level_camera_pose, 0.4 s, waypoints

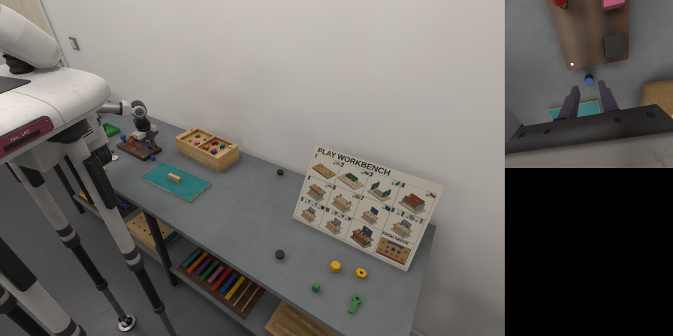R -536 765 1174, 0 100 0, 55 0 84, 35. Base. Camera 1651, -2 61 80, 100 3 0
R366691543500600500555500584035 B500500500

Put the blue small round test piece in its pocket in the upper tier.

R366701543500600500555500583035
